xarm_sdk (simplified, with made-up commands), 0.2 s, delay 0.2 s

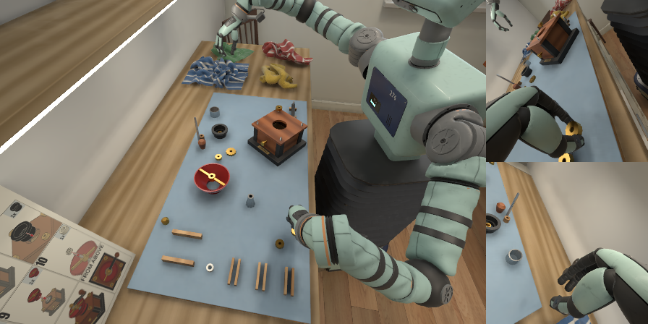R 570 -319 203, 0 0 -100, 97 26 -1, 17, tips 12 24 105, 18 54 105, 3 54 105. L 444 316 47, 0 0 -100, -18 98 0, 8, tips 12 -24 104, 13 -52 105, 6 -37 56. Camera 598 555 594, -6 -65 -76, -100 9 0
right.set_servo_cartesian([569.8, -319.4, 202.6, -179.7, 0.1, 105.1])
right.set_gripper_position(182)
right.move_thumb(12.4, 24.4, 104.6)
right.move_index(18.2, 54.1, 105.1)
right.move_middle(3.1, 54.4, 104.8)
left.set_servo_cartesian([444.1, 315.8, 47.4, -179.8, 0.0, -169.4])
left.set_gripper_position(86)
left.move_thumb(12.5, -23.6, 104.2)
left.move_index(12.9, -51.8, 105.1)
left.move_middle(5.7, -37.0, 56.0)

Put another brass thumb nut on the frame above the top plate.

right.set_servo_cartesian([569.6, -319.7, 202.6, -179.7, 0.0, 105.1])
right.set_gripper_position(184)
right.move_thumb(12.5, 24.3, 104.6)
right.move_index(18.2, 54.5, 105.1)
right.move_middle(3.1, 54.5, 104.8)
left.set_servo_cartesian([425.3, 247.7, 105.9, -179.6, -0.2, -161.5])
left.set_gripper_position(0)
left.move_thumb(13.5, -35.1, 101.1)
left.move_index(14.5, -41.2, 101.7)
left.move_middle(5.7, -37.0, 53.2)
